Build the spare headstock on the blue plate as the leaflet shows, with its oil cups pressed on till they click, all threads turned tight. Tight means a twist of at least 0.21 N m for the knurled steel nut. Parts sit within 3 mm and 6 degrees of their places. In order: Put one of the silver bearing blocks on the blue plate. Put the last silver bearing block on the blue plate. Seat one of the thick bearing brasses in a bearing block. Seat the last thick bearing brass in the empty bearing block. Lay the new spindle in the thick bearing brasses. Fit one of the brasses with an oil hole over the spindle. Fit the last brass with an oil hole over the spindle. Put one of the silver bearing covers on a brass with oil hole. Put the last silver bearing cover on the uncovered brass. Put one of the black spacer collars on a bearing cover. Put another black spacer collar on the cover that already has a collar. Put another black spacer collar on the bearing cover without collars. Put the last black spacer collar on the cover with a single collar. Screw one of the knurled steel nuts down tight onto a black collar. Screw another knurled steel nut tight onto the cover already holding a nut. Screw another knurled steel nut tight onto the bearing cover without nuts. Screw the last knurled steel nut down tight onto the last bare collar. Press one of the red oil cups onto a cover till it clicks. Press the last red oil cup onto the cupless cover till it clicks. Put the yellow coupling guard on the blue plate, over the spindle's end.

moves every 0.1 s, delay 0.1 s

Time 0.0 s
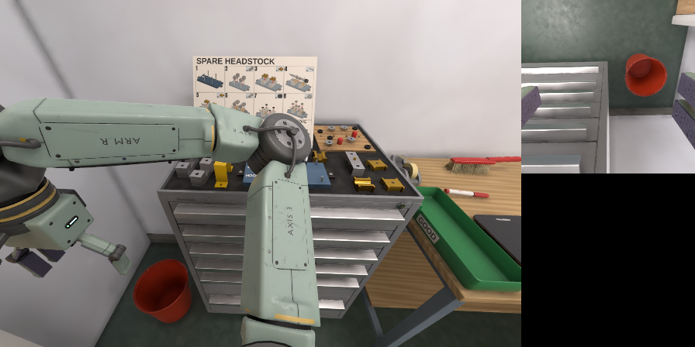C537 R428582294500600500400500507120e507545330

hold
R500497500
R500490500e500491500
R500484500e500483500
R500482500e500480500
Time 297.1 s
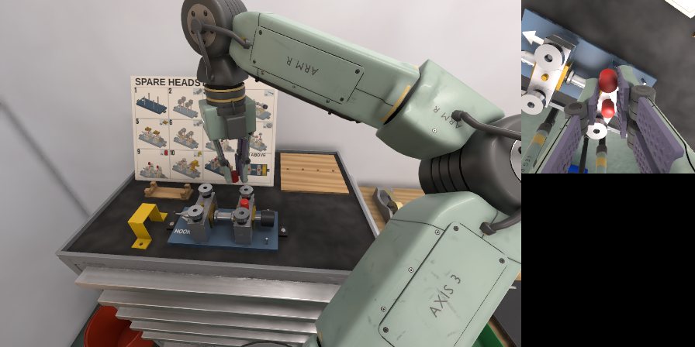C537 R484562333501600501593499537016e560532295

R468503479499514501500e484499516
R478506486500510501500e489502513
R488508493500506501500e495507511
R495507497e498510510
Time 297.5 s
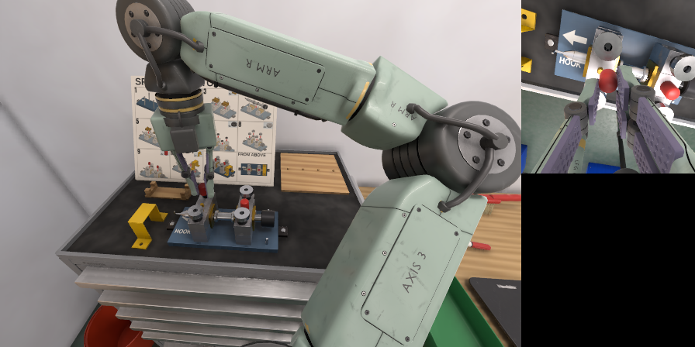C537 R471563324501600500598499518016e553531302

Re500507506
R500501500
hold
hold
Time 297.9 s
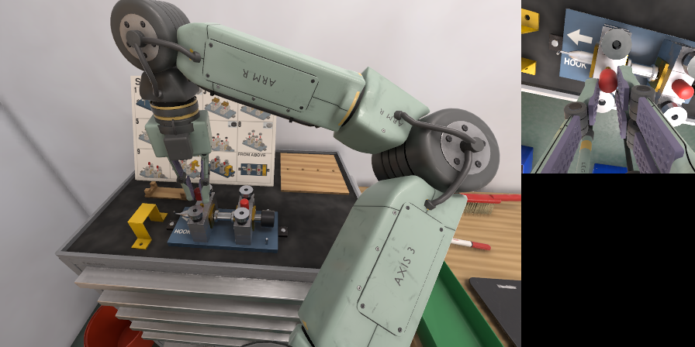C537 R469565323500600500599500516016e553534305

R500504500
R500508499
R500511500
R500510500
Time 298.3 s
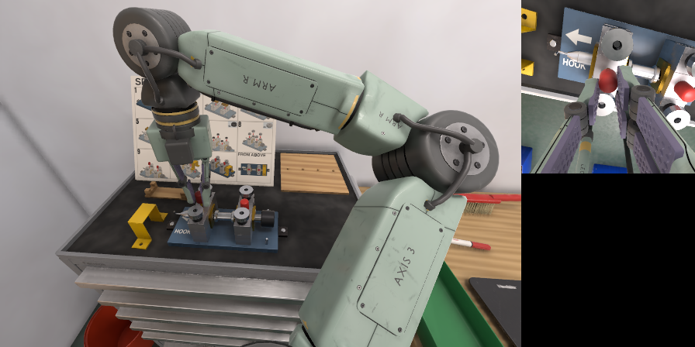C537 R469567323500600500599500516016e553535305

R500510500
R500508500
R500507500
R500506500
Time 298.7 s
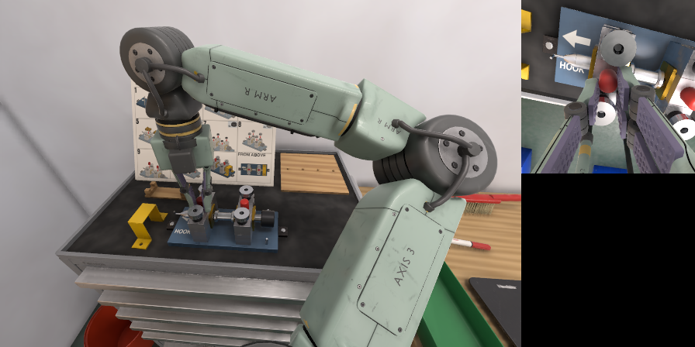C537 R469571323500600500599500516016e554536305

R500508500
R500510500
hold
hold
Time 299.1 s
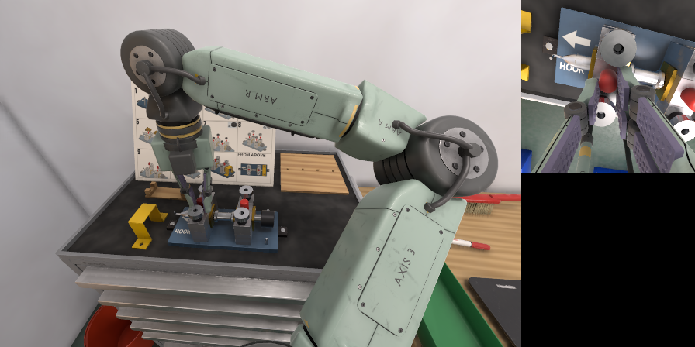C537 R469571323500600501599500516016e554537305

R500506500
R500503500
R500501500
R500499500
R500498500
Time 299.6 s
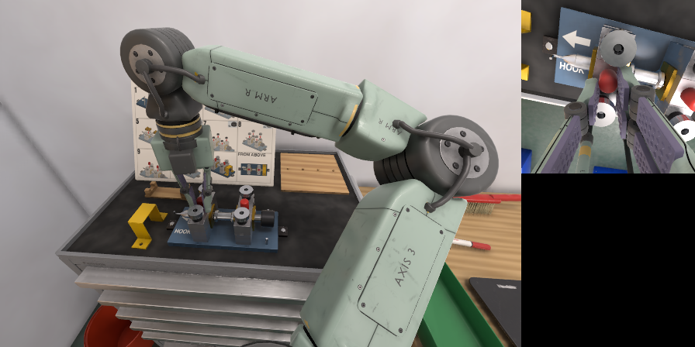C537 R469571323500600501599500516016e554536305

hold
hold
R500498500500500500510
R500498500500500500507
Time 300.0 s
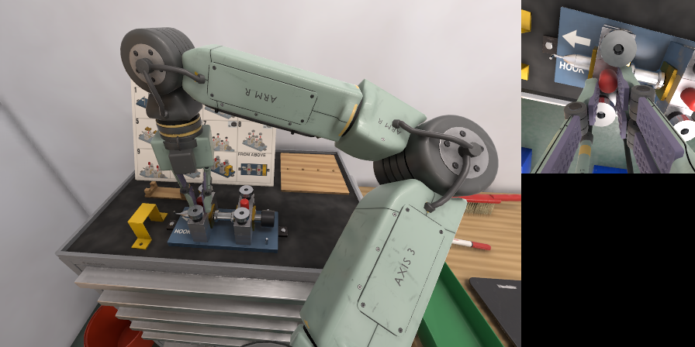C537 R469571323500600500599500516017e554536305

hold
hold
R500497501
R501491501500499500500
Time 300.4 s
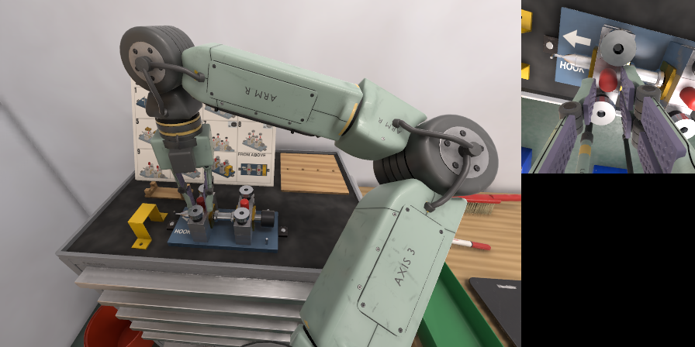C537 R469571323500600500599500516024e554536305

R507486504500493500524
R515486508501484499500
R522490511502476499500
R527495512502470499500e514519500
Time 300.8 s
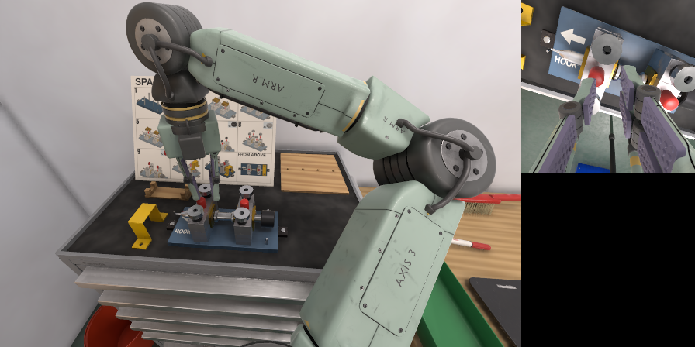C537 R474565325500600501595499532024e555537305

R529499510502468499500e519508487
R529499506502468498500e521502480
R529499501503468498500e521499476
R529500497502468498500e521499473
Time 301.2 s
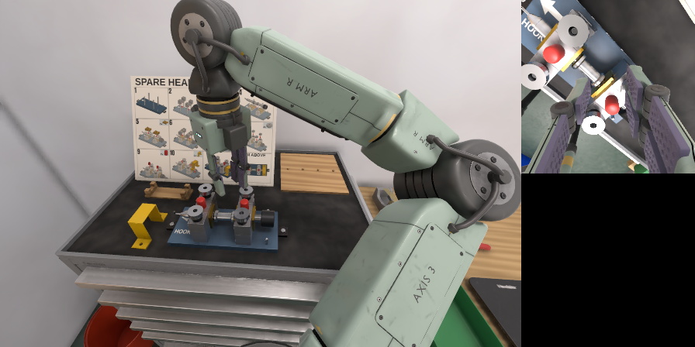C537 R486564329500600504570497571039e562542301

R527499494502469498500e519501474
R524499492502472498500e517501474
R522502489502474497500e516499473
R521506486502475497500e517500470
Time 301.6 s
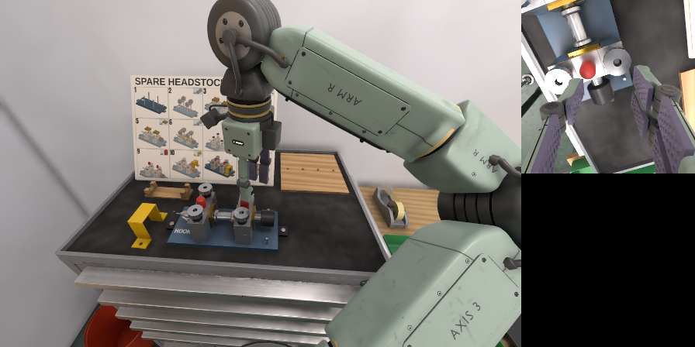C537 R497564326500600508534492594048e571542290

R518512487501479498500e516505474
R511519491500487499500e512509483
R505522496500494499500e508503484
R501519499e504498487
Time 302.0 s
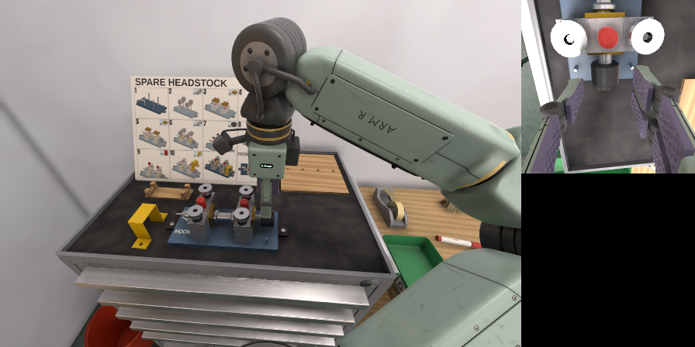C537 R503570321500600510508490599048e577545280

R500518500e503501493
R500520502500500500500e504507499
R501520502
R500514501
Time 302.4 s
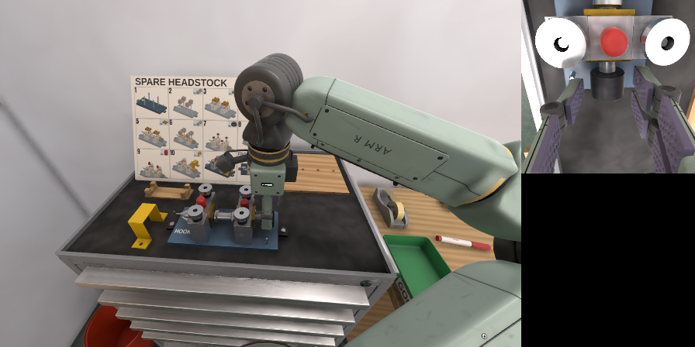C537 R504579322501600510507490599048e579546276

R500507500500500500483
hold
hold
R500500500
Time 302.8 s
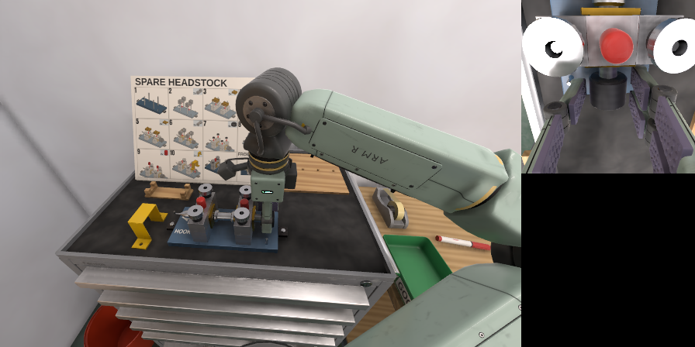C537 R504582322501600510507490599040e580548276

hold
hold
R500500500500500500494
hold
hold
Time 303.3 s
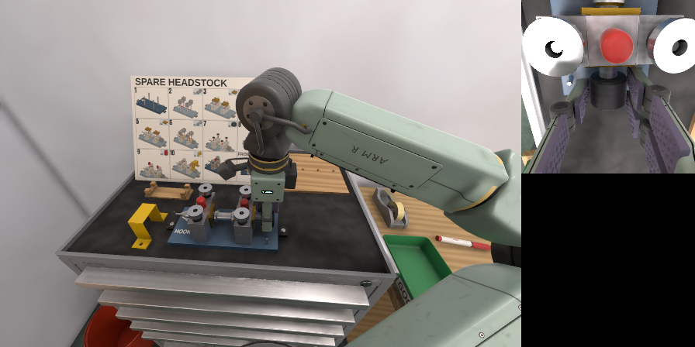C537 R504582322501600510507490599035e580548276

hold
hold
R500500501497500500500
R500500501493500501500
R500500501491500501500
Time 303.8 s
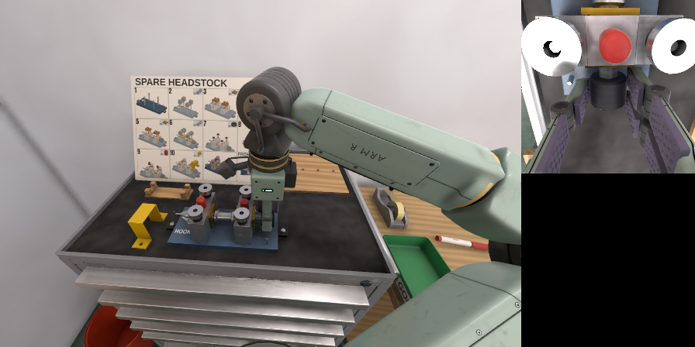C537 R504582322501600507507493600035e580547277

R500500501491500501500
R500500501491500501500
R500500501492500500500
R500500501
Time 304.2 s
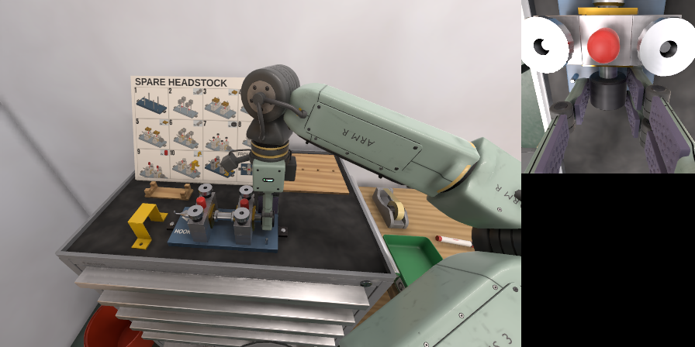C537 R504582323499600493507507599035e578547281

R500500500499500500500
R500500500
hold
R500500500500500500510
hold
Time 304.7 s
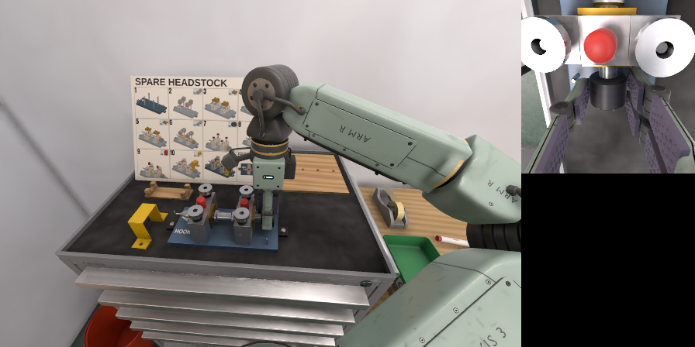C537 R504582323500600490507510599035e577547282

hold
hold
R500499500
R500494500
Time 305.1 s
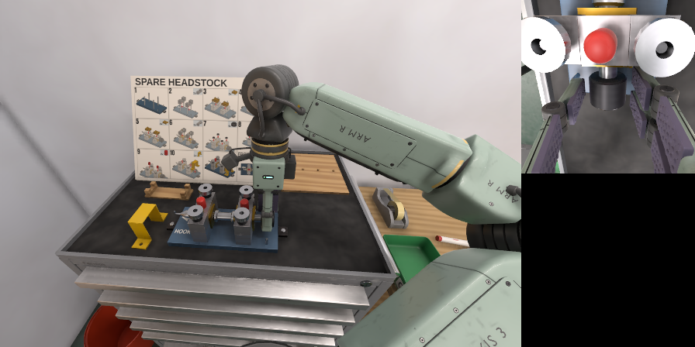C537 R504582323499600490507510599045e577547282

R500487500
R499474500
R498464500500500500520
R495463500
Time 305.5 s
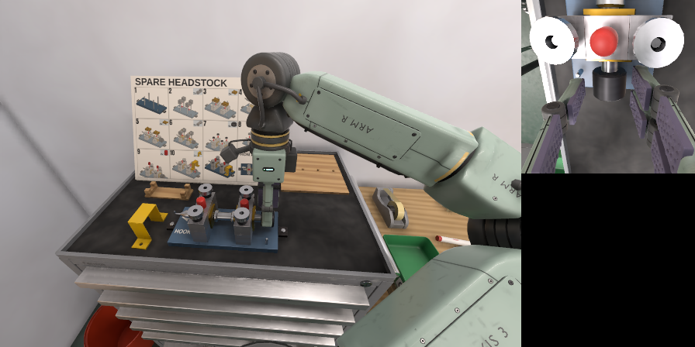C537 R504576323499600491507509599045e576544282

R492469500500500500500
R487482501
R482493500501501500500
R470500501e484484509
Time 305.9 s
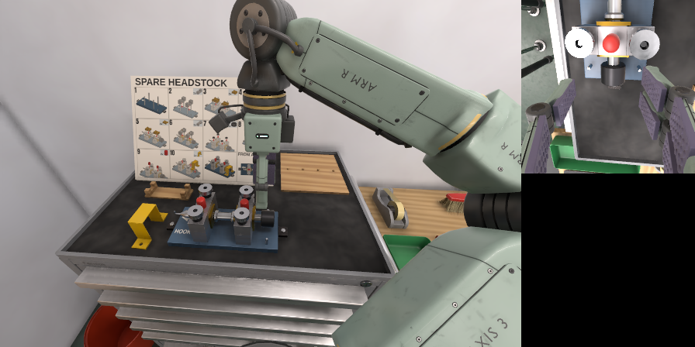C537 R500563323499600491507509599065e571537284

R459501501502501500500e477482516
R451502501e472491531
R449502501502501500500e469501541
R446502501503501500500e464503543
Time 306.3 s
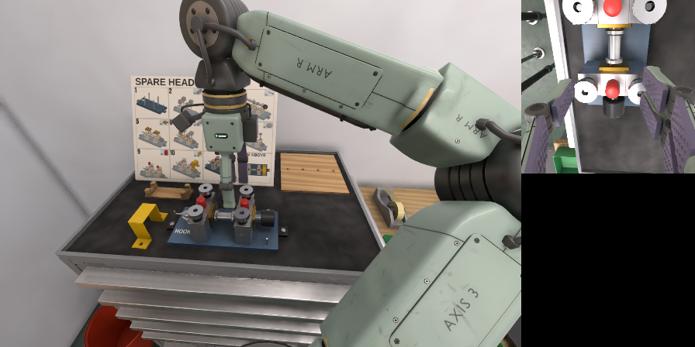C537 R484563323500600493508507599065e562532292

R448502500503501500500e462505541
R457502500e467502530
R465503501502501501500e472504524
R467505501e473507522
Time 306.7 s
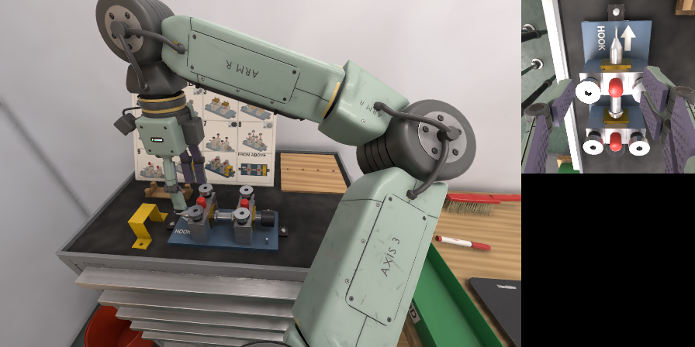C537 R463564323501600496510504599065e546533308

R465508501e471503519
R461512501502501500500e466505520
R458513501e462509522
R464515501502500501500e469508517
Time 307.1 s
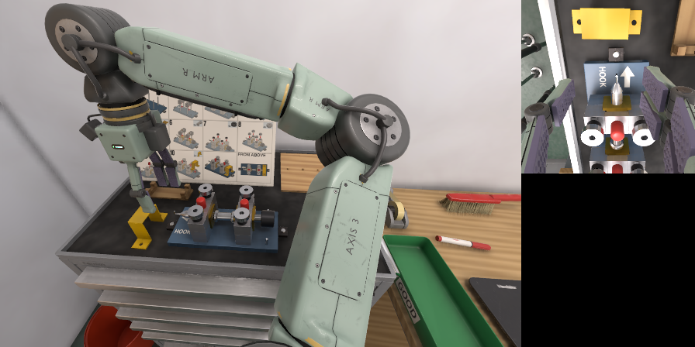C537 R448567324501600498511502599065e533534317

R476514500
R488511500501500501500
R495508500
hold
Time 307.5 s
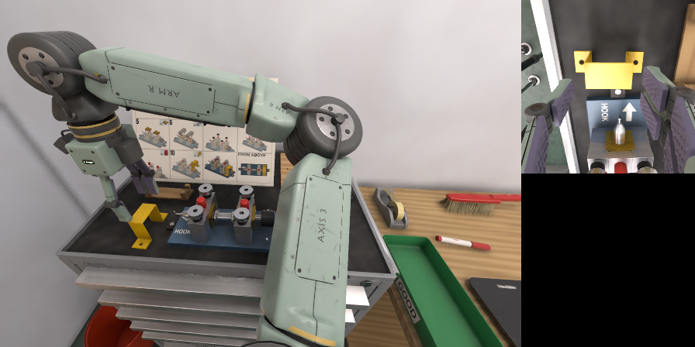C537 R436573324500600500511500599065e523536323

R500501500
hold
hold
R501506500
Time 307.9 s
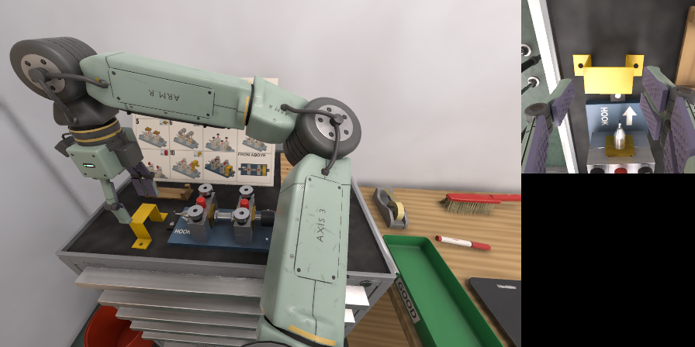C537 R436574324500600500511500599065e523537323

R501513500
R501518501
R500520501
R500516500
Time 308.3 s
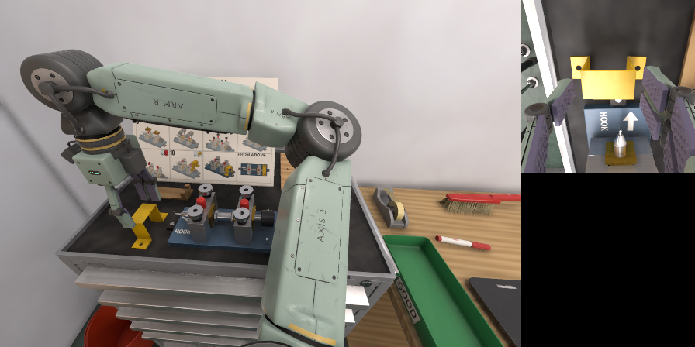C537 R436578324500600500511500599065e524539323

R500510500
hold
hold
hold
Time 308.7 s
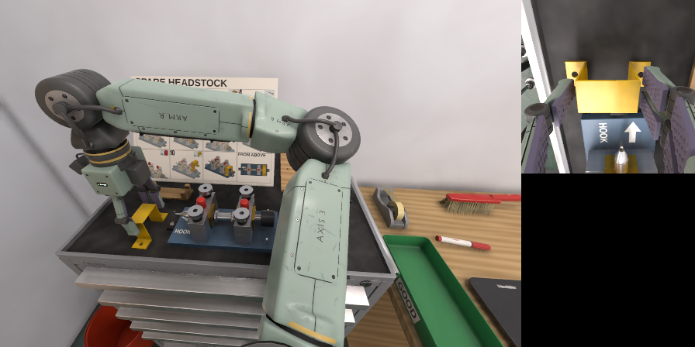C537 R436583324500600500511500599065e525541324

R501500500500499500478
hold
R500500500
hold
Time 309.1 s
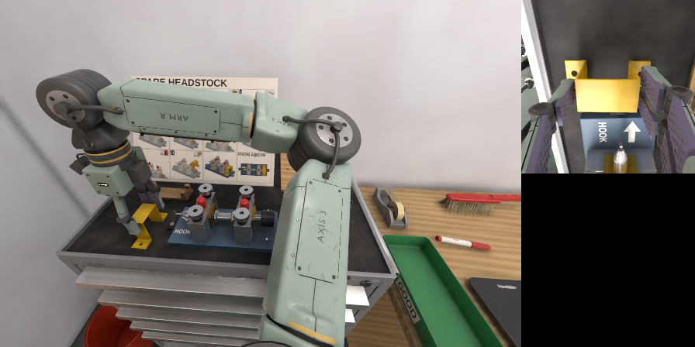C537 R436583324500600500510500599057e525541324

hold
hold
hold
hold
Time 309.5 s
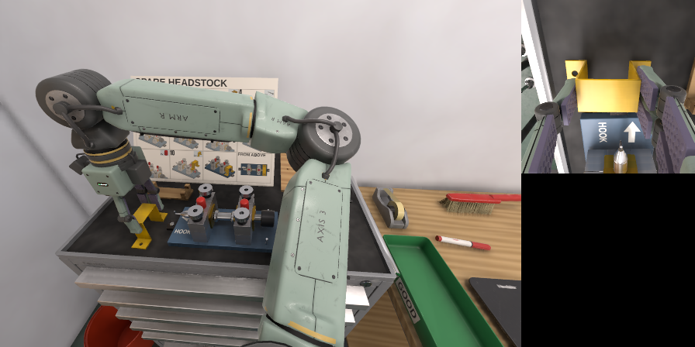C537 R436583324500600500510500599053e525541324

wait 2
R501494500500502500500
R503487500500505500500
R509477499500513500500e506491493
R516469499500521500500e508495494
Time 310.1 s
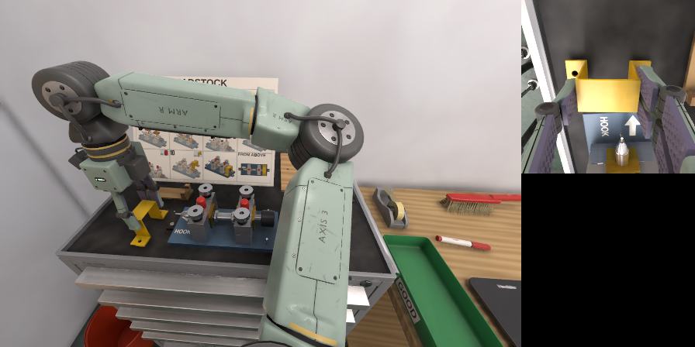C537 R437580324500600500516500599053e525539324

R521464500500527500500e513489489
R523464500500530499500e516480482
R524464499500532499500e515483483
R524467499500532500500e514490486
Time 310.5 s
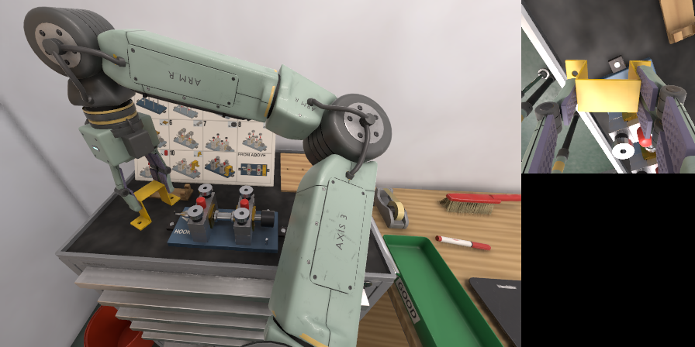C537 R446565324500600500554500584053e531534318

R524475500500531500500e516489484
R524482500500532499500e517492486
R524489499500531499500e517499490
R524495499500531500500e520498485
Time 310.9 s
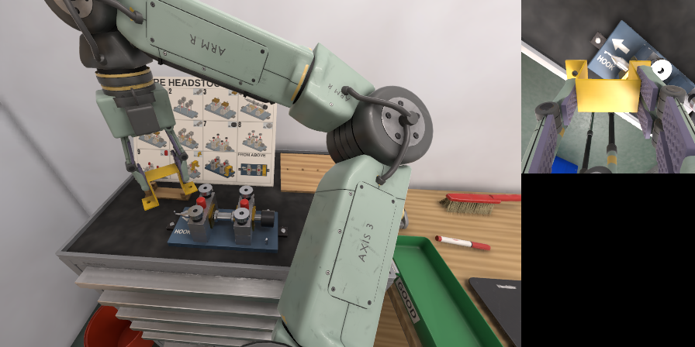C537 R457555323500600501586500550053e538530312

R524498500500532500500e522493478
R524498499500532500500e520497483
R524498499499532500500e519502488
R524499500499531500500e518499484
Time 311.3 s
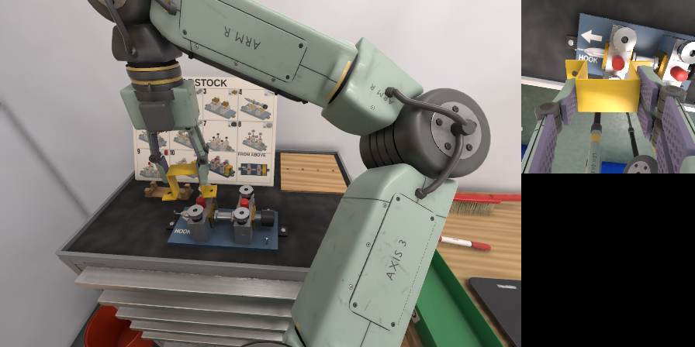C537 R467554323500600501600500506053e547529305

R524499500500532499500e518495478
R523498499500531499500e516501485
R524498499500532500500e517502485
R524498500500532500500e517497478
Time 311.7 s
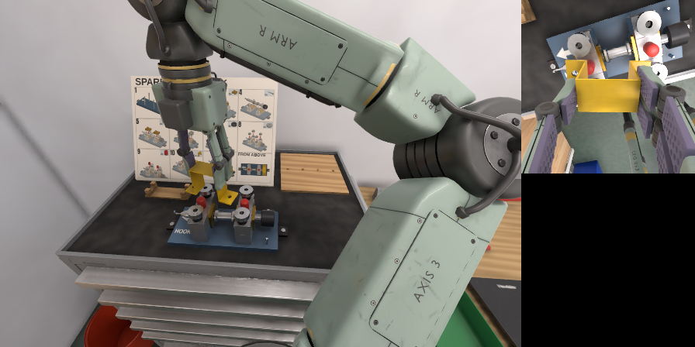C537 R477553323500600500591500459053e555529298

R524498499500532500500e515494474
R524498499500532500500e514502483
R524498500500531500500e514503483
R524499500499532500500e512497476
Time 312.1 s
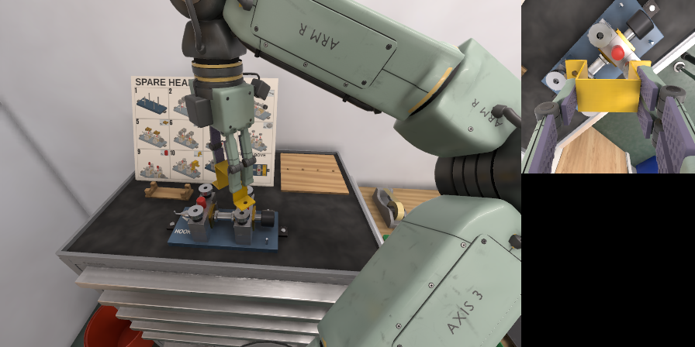C537 R488553323500600501562501422053e562529289

R524499499499532499500e510492470
R523500499500531499500e511499478
R523505500500530500500e513507485
R521514500500528500500e515513489
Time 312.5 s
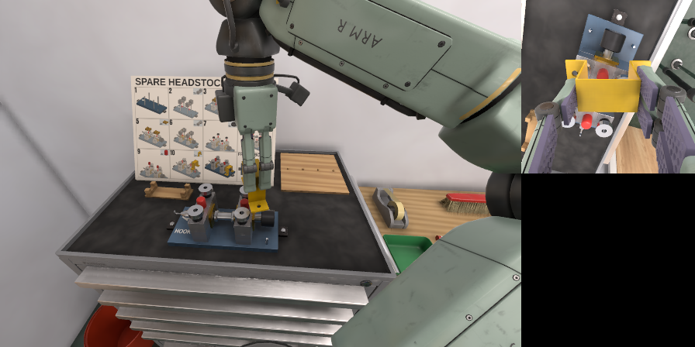C537 R498553322500600500520500402053e567528279

R515526500500520500500e515515491
R509535500500512499500e514515493
R504535500
R502529500500502500500
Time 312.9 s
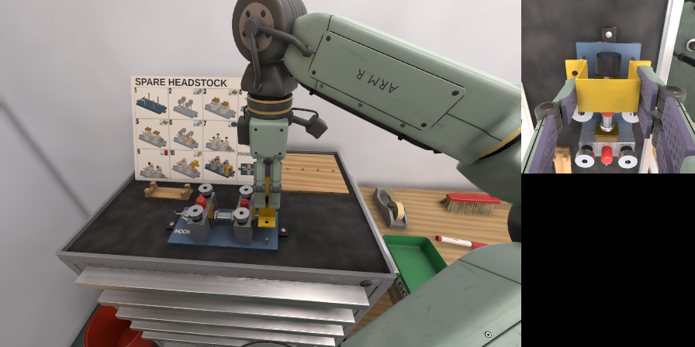C537 R504565322500600500494500400053e573534275

R500518500
R500510500
R500504500
hold
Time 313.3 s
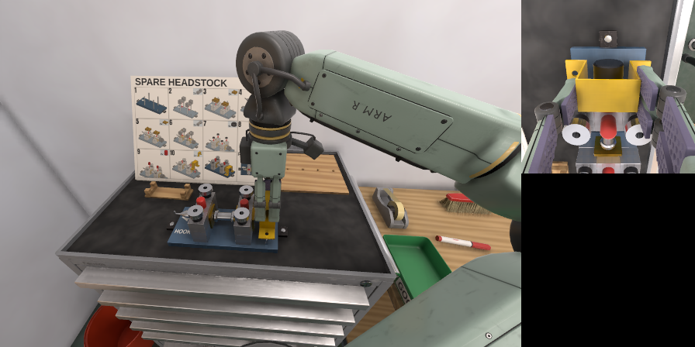C537 R504572322500600500493500400053e575537274

hold
R500503500500499500500
R500508500
R500509500500499500500
R500509499
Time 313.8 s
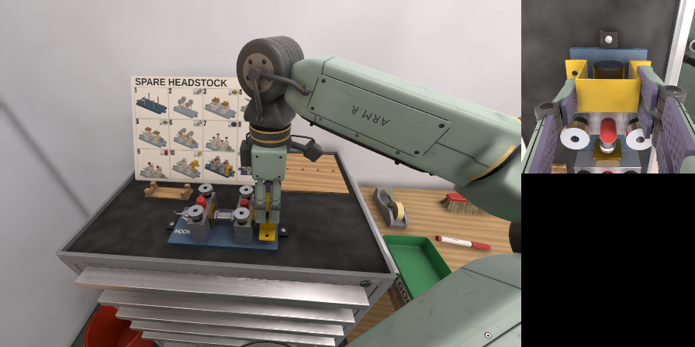C537 R504574322500600500494500400053e576538274

R500509499
R500509500
R500507500
R500506500
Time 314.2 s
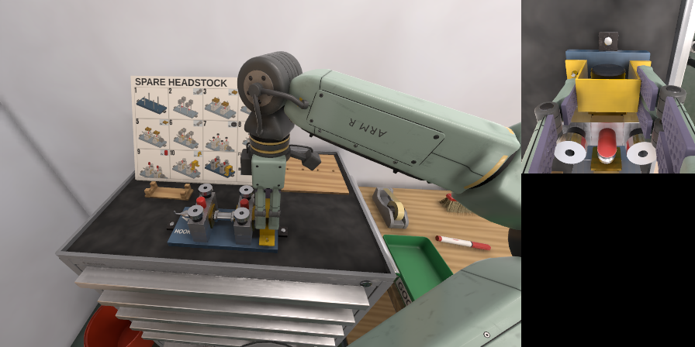C537 R504578322500600500494500400053e577539274

hold
hold
hold
R500500500500500500510
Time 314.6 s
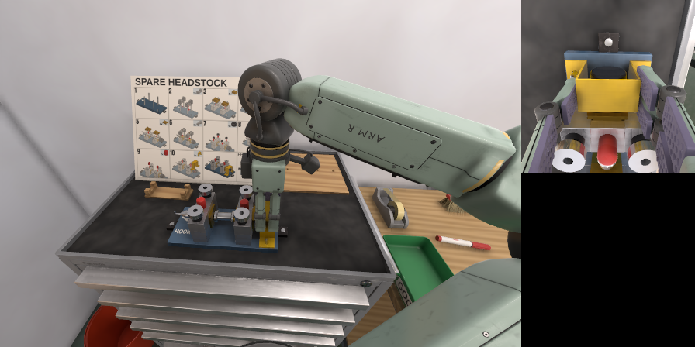C537 R504580322500600500494500400053e577540274

hold
hold
hold
R500497500
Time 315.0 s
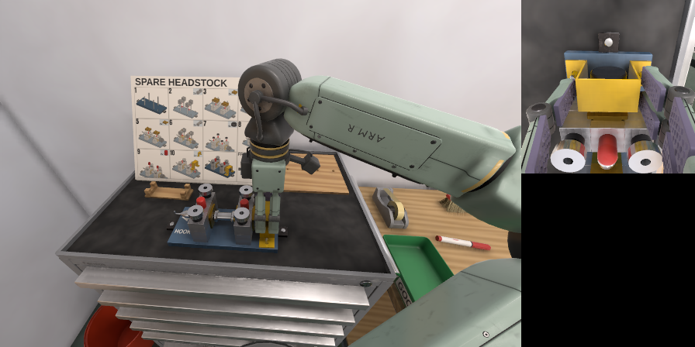C537 R504580322500600500494500400063e577540274

R500493500
R500485500
R500475500e495492501
R503470502e495492502
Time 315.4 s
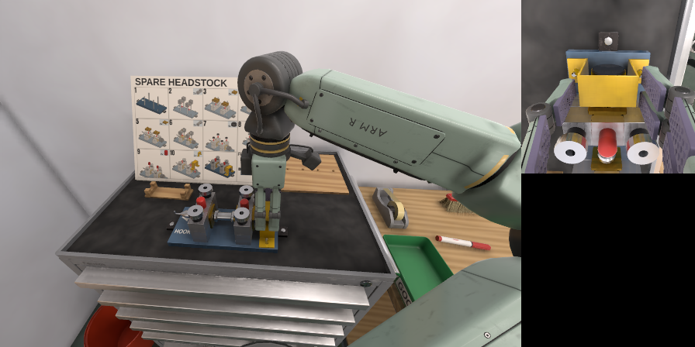C537 R504576322500600500494500400063e576539274

R509472506
R517476512
R523482516
R524488516
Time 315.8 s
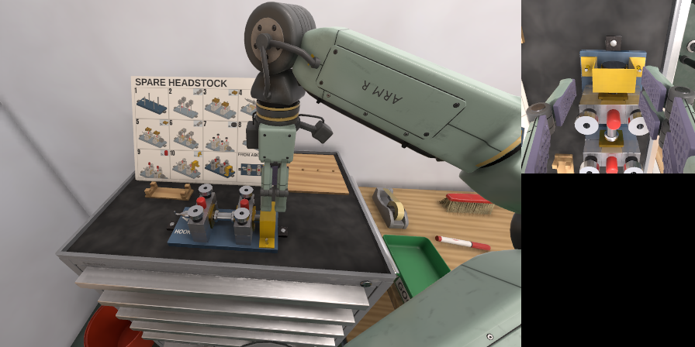C537 R507564325500600500494500400063e575536274

R519492513
R513494509
R508496506
R504498503
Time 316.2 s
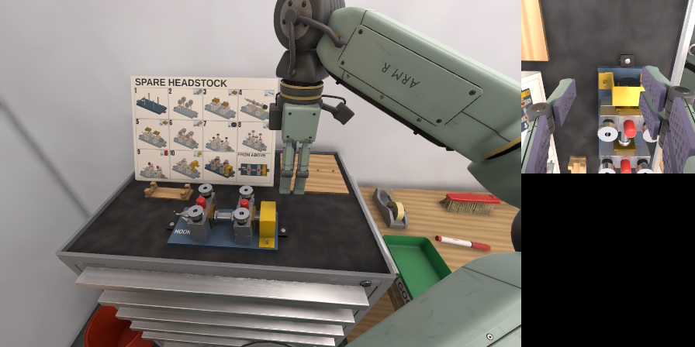C537 R516560331500600500494500400063e575537274

hold
R500500500
hold
hold
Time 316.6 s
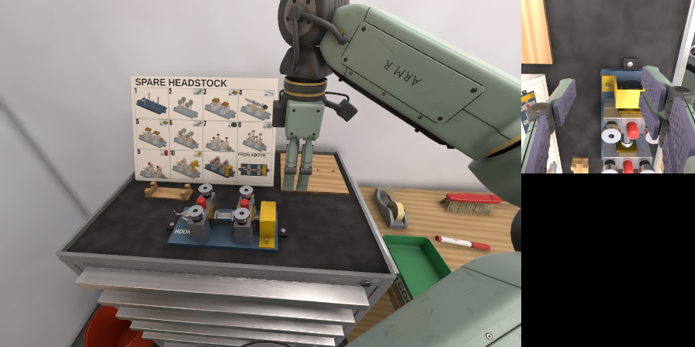C537 R517560331500600500494500400063e575537274

hold
hold
hold
hold
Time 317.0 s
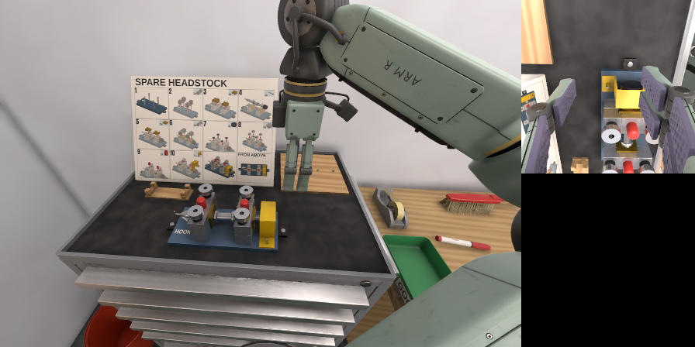C537 R517560331500600500494500400063e575537274

hold
hold
hold
hold
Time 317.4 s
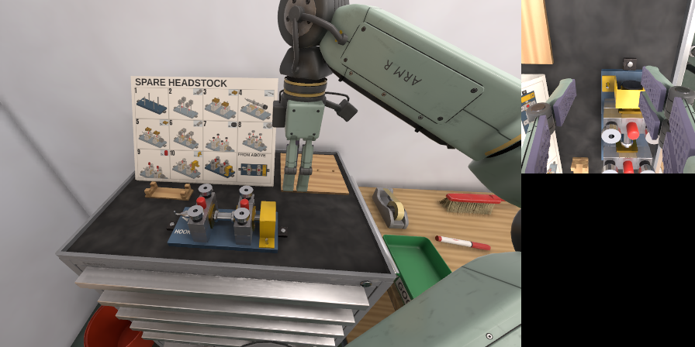C537 R517560331500600500494500400063e575537274

done
